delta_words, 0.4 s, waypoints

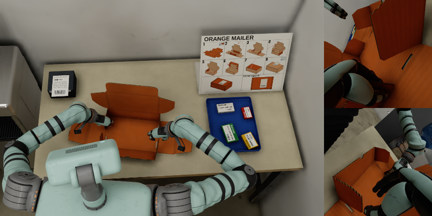R 24 1449 625, 2 99 14, -99 0 11, 28, tips 13 19 104, 18 59 105, 4 60 105. L -216 1547 735, 3 96 28, -99 0 11, 0, tips 12 -33 104, 17 -43 104, 3 -44 105. Base. Camera 1572, 2 88 47, 100 -3 0

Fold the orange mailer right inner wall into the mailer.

R right 3 near 1 tipaway 0t500500500i500500500m500499500 L left 1 down 3 tipaway 0t507481492i499508496m501509495 B500500500
